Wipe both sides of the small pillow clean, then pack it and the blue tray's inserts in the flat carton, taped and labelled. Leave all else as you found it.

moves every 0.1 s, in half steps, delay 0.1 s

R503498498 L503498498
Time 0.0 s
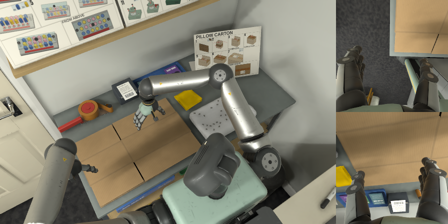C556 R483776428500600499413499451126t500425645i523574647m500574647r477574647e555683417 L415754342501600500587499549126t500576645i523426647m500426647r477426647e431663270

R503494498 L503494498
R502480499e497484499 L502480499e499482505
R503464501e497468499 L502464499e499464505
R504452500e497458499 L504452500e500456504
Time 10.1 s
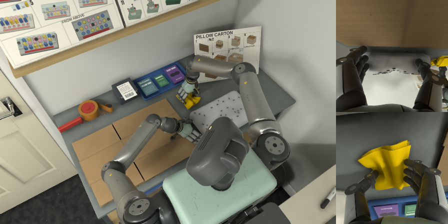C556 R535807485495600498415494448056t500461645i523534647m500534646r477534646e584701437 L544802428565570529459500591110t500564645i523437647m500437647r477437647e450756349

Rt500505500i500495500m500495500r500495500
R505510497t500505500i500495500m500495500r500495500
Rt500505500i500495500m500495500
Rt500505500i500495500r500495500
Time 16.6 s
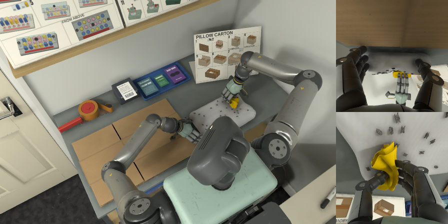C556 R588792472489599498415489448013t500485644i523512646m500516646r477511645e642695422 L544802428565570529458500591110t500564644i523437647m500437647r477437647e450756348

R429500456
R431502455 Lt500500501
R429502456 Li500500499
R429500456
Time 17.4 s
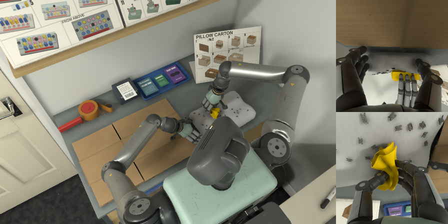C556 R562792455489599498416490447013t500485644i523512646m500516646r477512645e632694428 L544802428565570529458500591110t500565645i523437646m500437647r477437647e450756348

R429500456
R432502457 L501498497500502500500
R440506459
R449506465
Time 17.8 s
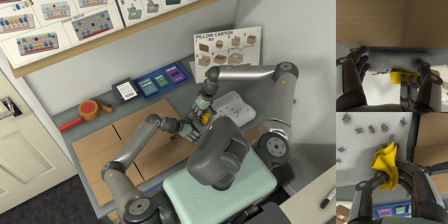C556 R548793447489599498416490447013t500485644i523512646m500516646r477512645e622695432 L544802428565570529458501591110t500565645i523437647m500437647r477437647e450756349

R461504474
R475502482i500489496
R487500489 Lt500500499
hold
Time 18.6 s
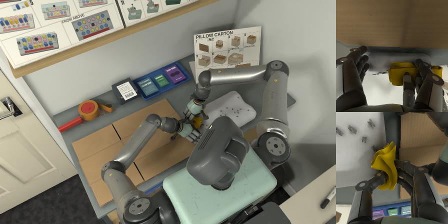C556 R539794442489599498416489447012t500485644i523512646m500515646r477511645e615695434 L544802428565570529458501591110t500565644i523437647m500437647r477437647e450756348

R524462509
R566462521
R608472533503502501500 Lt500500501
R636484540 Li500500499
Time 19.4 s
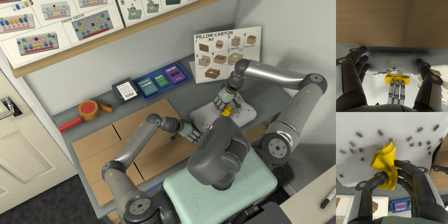C556 R582785456486599500416488448012t500485644i523511646m500515646r477511645e647696418 L544802428565570529459501591111t500565645i523437646m500437647r477437647e450756349

R640500540503500501500
R601514528 L499500498
R560528518502500499500
R526530508 Li500499501
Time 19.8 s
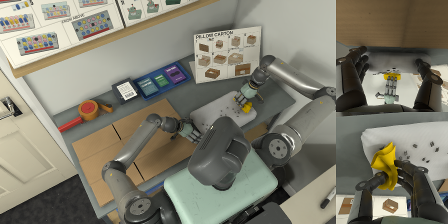C556 R608788464485599501416488448012t500485644i523511646m500515646r477511645e660701405 L544802428565570529459501591110t500565645i523437646m500437647r477437647e450756349

R506524499 Lt500499500
R501514497
hold
hold
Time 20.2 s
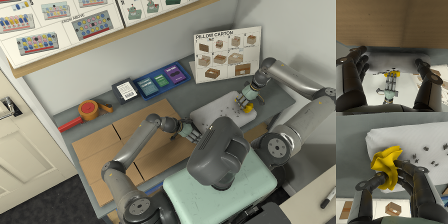C556 R610792464485599502416488448012t500485644i523511645m500515646r477511645e661702405 L544802428565570529459501591110t500564645i523437647m500437647r477437647e450756349

hold
R498502497
Lt500501500
Li500501500
hold
R494502494
R487500489
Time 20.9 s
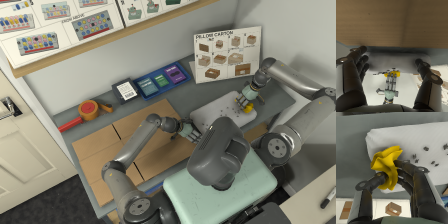C556 R610792464485599502416488448012t500485644i523511645m500515646r477511645e660702405 L544802428565570529459501591110t500565645i523437647m500437647r477437647e450756349

R475500482
R461502474
R447502466 Li500500499
R438500462 Lt500499500
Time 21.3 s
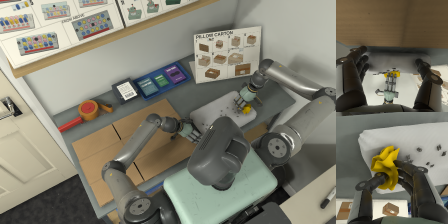C556 R606792462485599502416488448012t500485644i523510645m500515646r477512646e660702405 L544802428565570529459501591110t500565645i523437647m500437647r477437647e450756349

R433500458
R434500456
R434500456
R434500456
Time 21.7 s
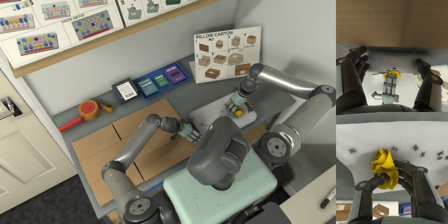C556 R591792453486599502416489447013t500485644i523510645m500516646r477512646e656701410 L544802428565570529459501591110t500565645i523437646m500437647r477437647e450756349

R435502457 Li500501501
R432502457
R433500458
R434500456 Lt500499500
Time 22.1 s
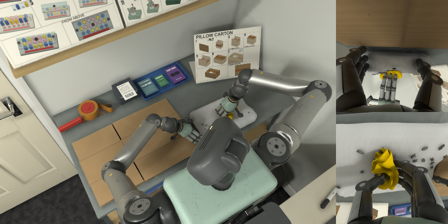C556 R579792446486599502416489447013t500485644i523510645m500516646r477512646e652701414 L544802428565570529459501591110t500565645i523437646m500437647r477437647e450756349

R434502456 Lt500499499
R434502456
R434502456
R437502456501500502500 Lr500501500
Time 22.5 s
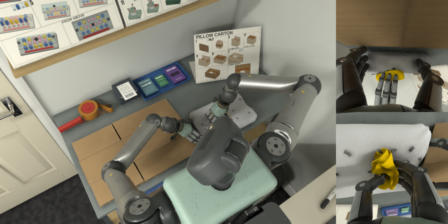C556 R565792437486599502416489447013t500485644i523510645m500516646r477512646e643700421 L544802428565570529459501591110t500564644i523437647m500437647r477436647e450756349

R440504459
R447506462 Lt500500501
R458504469
R471504478
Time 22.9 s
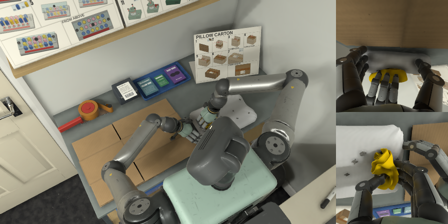C556 R553793430486599503416489447013t500485644i523510645m500516646r477512646e633700427 L544802428565570529459501591110t500564644i523437647m500437647r477437647e450756349

R482502485 Lr500502500
Rt500522489
hold
hold
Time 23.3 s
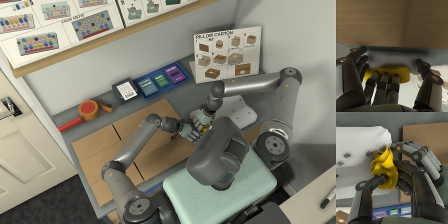C556 R549793428485599502416489447013t500485644i523510645m500516646r477512646e629701429 L544802428565570529459501591110t500565645i523437647m500437647r477438646e450756349

R500500496
R504488500
R515468505 Li500499500
R544460518 Li500499500r500500501
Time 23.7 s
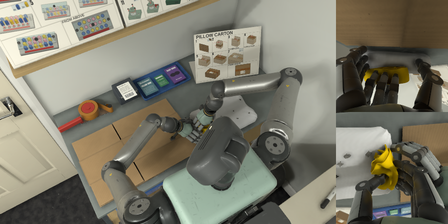C556 R549792428485599502416488447013t500485644i523510645m500516646r477512646e629700429 L544802428565570529459501591110t500565645i523437647m500437647r477438646e450756349

R586466535 Li500500499r500499500
R619476548501500502500 Li500501500
R638486552504500502500 Lt500499501
R648490556
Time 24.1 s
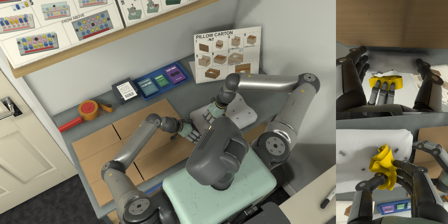C556 R566785435484599502416488447012t500485644i523511646m500516646r477512646e647700418 L544802428565570529459501591110t500565645i523437646m500437647r477438647e450756349

R646492557503500501500
R644494558503500501500 Lt500499500
R643494557503500501500
R617504544503500501500 Lt500500499
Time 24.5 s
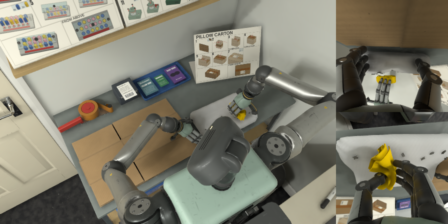C556 R599784449482598505416487447012t500485644i523511646m500516646r477512646e666704398 L544802428565570529459501591110t500564646i523437647m500437647r477437646e450756349

R580520529
R540530516
R513528506
R502520499
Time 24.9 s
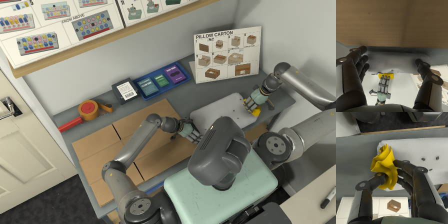C556 R618788456482598505416487447012t500485644i523511646m500516646r477512646e669705392 L544802428565570529459501591110t500564645i523437647m500437647r477437646e450756349

hold
hold
hold
hold
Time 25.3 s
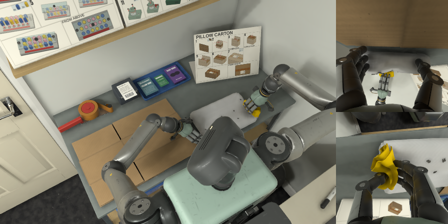C556 R619790457482598506416488447012t500485644i523511646m500515646r477512646e669705392 L544802428565570529459501591110t500564645i523437647m500437647r477437646e450756349

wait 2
R497502495 Li500499500
hold
R493500492
R485500490
R474502483
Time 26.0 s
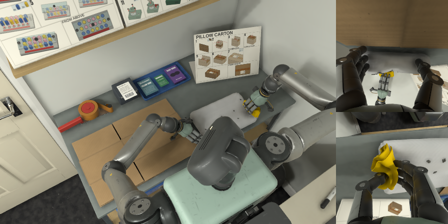C556 R618791456482598506416488447012t500485644i523511646m500515646r477512646e669705392 L544802428565570529459501591110t500564645i523437647m500437647r477437646e450756349

R460502472
R449500465 Li500501500
R440500461
R433502458
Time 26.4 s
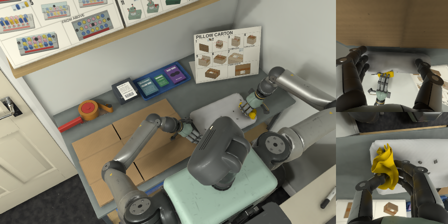C556 R611791452483598506416488447012t500485644i523510646m500516646r477512646e669704393 L544802428565570529459501591110t500564645i523437647m500437647r477437646e450756349

R432502457
R432502457 Lt500501500
R432502457t500522489
R433502454
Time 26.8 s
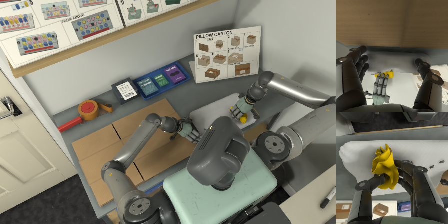C556 R598791444483598506416489447012t500485644i523511646m500516646r477512646e666704397 L544802428565570529459501591110t500565645i523437647m500437647r477437646e450756349

R434502456 Lt500500501r500500501
R434502456
R434502456
R432502457
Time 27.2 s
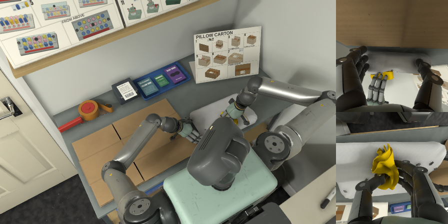C556 R584790436483598506416489447012t500485644i523511646m500516646r477512646e661704404 L544802428565570529459501591111t500565645i523437647m500437647r477437647e450756349

R432502457 Lt500499500
R434502456 Li500499500
R436502455 Lr500501500
R441504460
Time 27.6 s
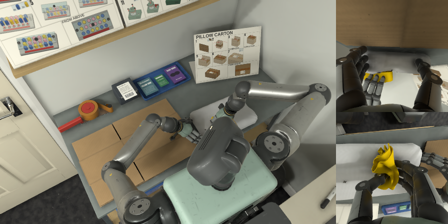C556 R570790427483598506416488447012t500486644i523511646m500516646r477512646e652705414 L544802428565570529459501591110t500565645i523437647m500437647r477437647e450756349

R445506463501500502500
R457506470 Lr500501500
R471502478
R485502486
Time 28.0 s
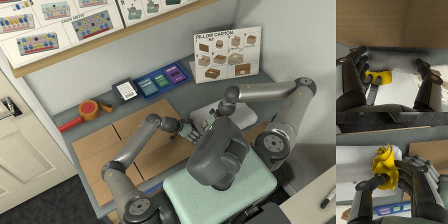C556 R559791421483598507416489447012t500486644i523511646m500516646r477512646e642706422 L544802428565570529459501591110t500565645i523437647m500437647r477437647e450756349

R493502492 Li500500501
hold
Lt500499499i500501500r500502500
hold
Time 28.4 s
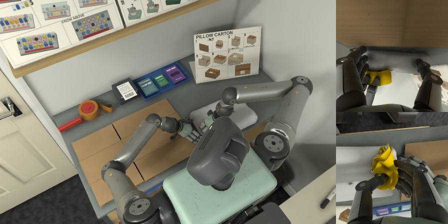C556 R557791419482598506416488447012t500486644i523511646m500516646r477512646e640706423 L544802428565570529459501591110t500565645i523437647m500437647r477437647e450756349

R504488500
R511470503
R530460519498510501500
R555462546494528501500 Lt500501500
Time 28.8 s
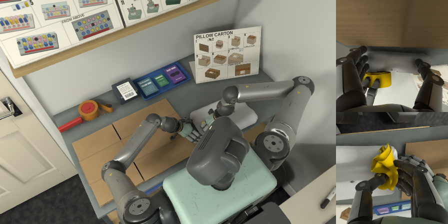C556 R559788420482598506416488447012t500486644i523511646m500516646r477512646e642705422 L544802428565570529459501591109t500564644i523437647m500437647r477437646e450756349

R581476573491546501500
R599492595488560500500
R605502605487566501500
R606504607487566501500 Lr500500501
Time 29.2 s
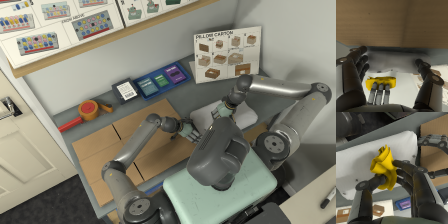C556 R578784438483598505403484483012t500486644i523511646m500516646r477512646e657704409 L544802428565570529459501591110t500565644i523437647m500437647r477438646e450756349

R607502609487568501500i500489495
R606502607487568501500
R598508598488564500500
R582516584491554501500
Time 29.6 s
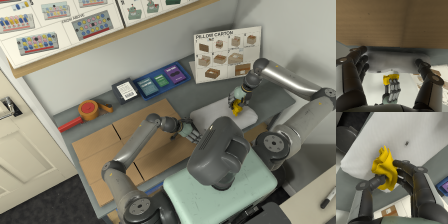C556 R599785460484599502406484529011t500487643i523510646m500516646r477511646e659704406 L544802428565570529459501591110t500565644i523437647m500437647r477437647e450756349

R558528558495538499500e483500522 Lr500500499
R529538529499522498500
R508538509
R502530499
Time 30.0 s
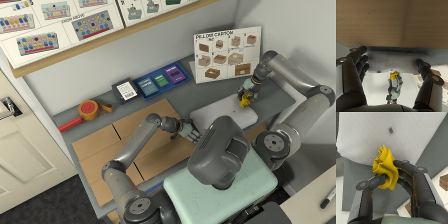C556 R613792474484599502419486557011t500487643i523510645m500516646r477511646e657705410 L544802428565570529459501591110t500565644i523437647m500437647r477437646e450756349

R499516498
hold
R497504495499500498500 Lr500500501
hold
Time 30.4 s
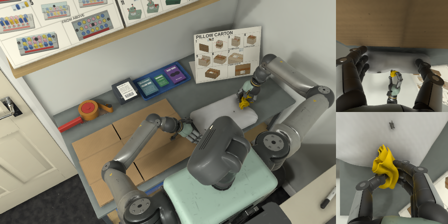C556 R613795474484599502419486556011t500487643i523510645m500516646r477511646e656705410 L544802428565570529459501591110t500565644i523437647m500437647r477437646e450756349

hold
R498502497 Li500499500
hold
R497502495500500500500
hold
R492504491
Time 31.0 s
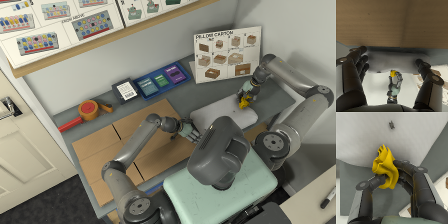C556 R613795474485599502419486557011t500487643i523510645m500516646r477511646e656705410 L544802428565570529459501591110t500565644i523437647m500437647r477437647e450756349

R487504482
R477502469m500487495
R466502455 Lt500500501i500500499
R457502447 Lr500501500
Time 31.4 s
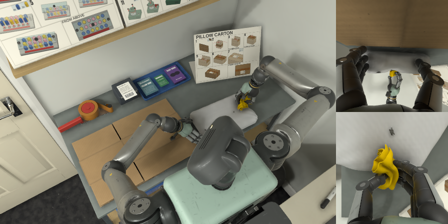C556 R610795470485599502419486557011t500487643i523510645m500516646r477511645e657705409 L544802428565570529459501591110t500565644i523437647m500437647r477437647e450756349

R453504444
R448504445
R445504447 Li500500501r500501500
R440504450
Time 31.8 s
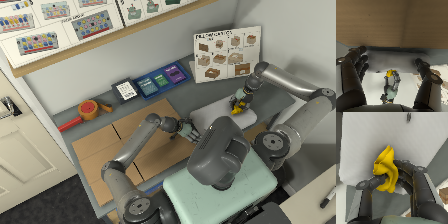C556 R601795460485599503419486557011t500487643i523511646m500516646r477510645e659705407 L543802428565570529459501591110t500565645i523437646m500437647r477436647e450756349

R437504454
R436504459 Lr500502500
R434504460
R433504458
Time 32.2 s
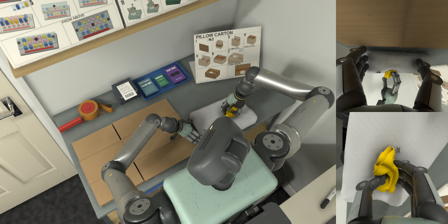C556 R588795452485599503419486557011t500487643i523511646m500516646r477510645e657706409 L543802428565570529459501591110t500565645i523437647m500437647r477436646e450756349

R433504458
R437504461 Lr500502501
R442504465
R455504471
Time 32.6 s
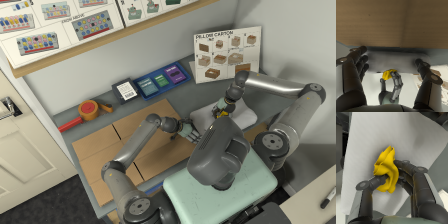C556 R575795445485599502419487557011t500487643i523511646m500516646r477510645e651707415 L543802428565570529459501591110t500565645i523437647m500437647r477436646e450756349

R468504477 Li500501500
R481502483 Lt500500499r500503501
hold
R495504491
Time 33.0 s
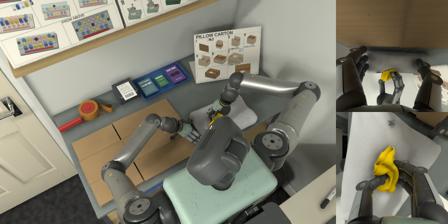C556 R570795442485599502419486557011t500487643i523511646m500516646r477510645e647708418 L543802428565570529459501591110t500565645i523437647m500437647r477436646e450756349

R496504493
Lr500503501
R500486496500496500500
R497466490500492500500
R492460479504470500500 Lt500500501
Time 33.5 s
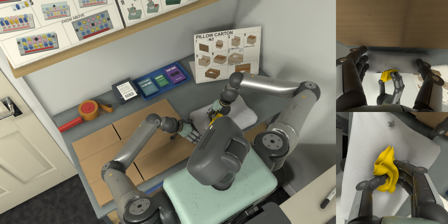C556 R570793442485599502418487556011t500487643i523511646m500516646r477510645e647708418 L544802428565570528459501591110t500565644i523437647m500437647r477437647e450756349

R490466468511436498500
R488474461512412497500
R487480459512406497500e496484505
R488486461512410497500e492484507
